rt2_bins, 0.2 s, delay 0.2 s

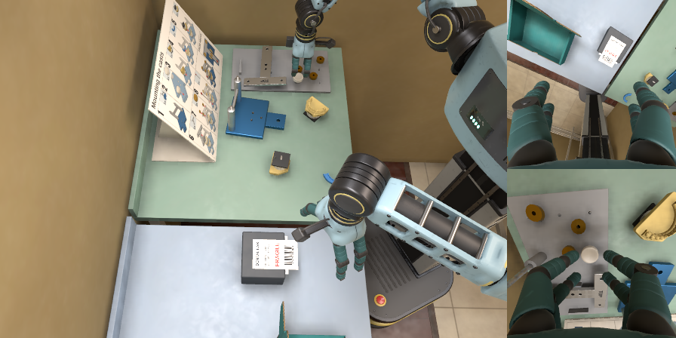R 217 -567 82, 0 1 -100, 51 86 0, 32, tips 19 -24 131, 19 24 131, -19 24 131, -19 -24 131. L 519 31 386, 0 0 -100, 0 -100 0, 112, tips 19 66 131, 19 -66 131, -19 -66 131, -19 66 131. Camera 774 197 1139, -22 -42 -88, -90 43 2

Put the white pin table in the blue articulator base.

0 128 128 128 128 128 128 182 128 128 128 128 128 128 128 128 128 128 128 128 128 128 128 128 128 128 0 128 128 128 128 128 128 128 128 128 128 128 128
